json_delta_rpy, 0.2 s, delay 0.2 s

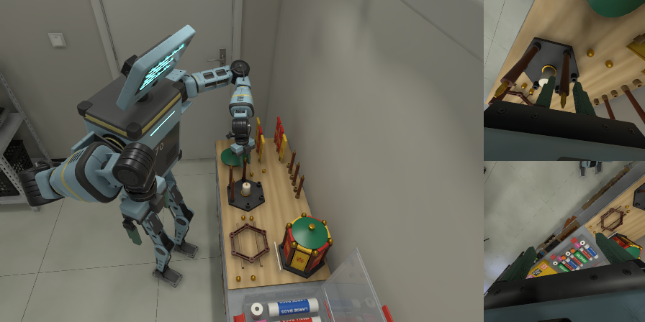R 379 -453 592, 0 0 -100, 0 100 0, 110. L 381 226 163, 22 -13 -97, 51 86 0, 34. Base. Camera 733 -779 1273, -24 65 -72, 92 39 4

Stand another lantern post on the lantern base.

{"left": {"position": {"x": -0.1, "y": -0.1, "z": 16.1}}}
